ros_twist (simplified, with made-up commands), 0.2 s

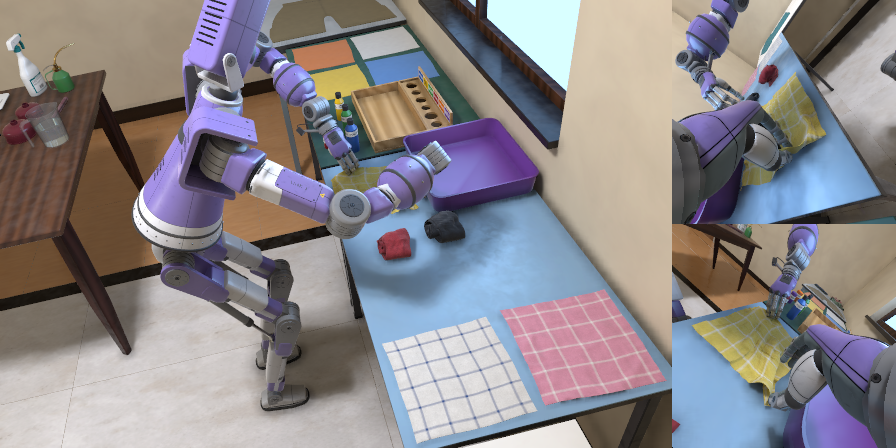R 531 -66 846, -2 13 -99, -20 97 14, 52, tips 15 13 124, 21 80 125, 4 80 125, -13 81 122. L 400 169 788, 30 -6 -95, -14 98 -10, 0, tips 15 -41 123, 21 -55 125, 4 -54 125, -13 -50 121. Base. Camera 203 -1318 1876, 6 75 -66, 97 -20 -13

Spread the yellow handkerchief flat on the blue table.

right_twist: {linear: {x: 0.000, y: 0.000, z: 0.000}, angular: {x: 0.00, y: 0.00, z: 0.00}}
right_gripper: {position: 0.052}
right_thumb: {thumb_x: 0.000, thumb_y: 0.000, thumb_z: 0.000}
right_index: {index_x: 0.000, index_y: 0.000, index_z: 0.000}
right_middle: {middle_x: 0.000, middle_y: 0.000, middle_z: 0.000}
right_ring: {ring_x: 0.000, ring_y: 0.000, ring_z: 0.000}
left_twist: {linear: {x: -0.014, y: -0.001, z: 0.072}, angular: {x: -0.03, y: 0.22, z: 0.09}}
left_gripper: {position: 0.000}
left_thumb: {thumb_x: -0.002, thumb_y: 0.005, thumb_z: 0.002}
left_index: {index_x: 0.000, index_y: 0.000, index_z: 0.000}
left_middle: {middle_x: 0.000, middle_y: 0.011, middle_z: 0.000}
left_ring: {ring_x: 0.000, ring_y: 0.005, ring_z: 0.000}
cmd_vel: {linear: {x: 0.000, y: 0.000}, angular: {z: 0.00}}
